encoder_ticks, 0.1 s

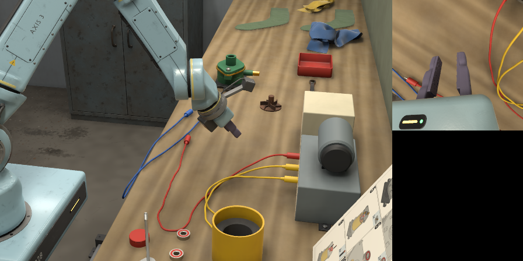R joints -58 36 -30 119 115 24 57, 507 330 948, 47 39 -79, 65 -76 1, 26. Torso joints 536. Base. Camera 646 -799 1551, -18 87 -47, 98 20 0
1385,2461,1708,3402,3351,2316,2696,26,536,0,0,2048

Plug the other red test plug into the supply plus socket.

1391,2448,1721,3431,3302,2381,2610,26,536,0,0,2048
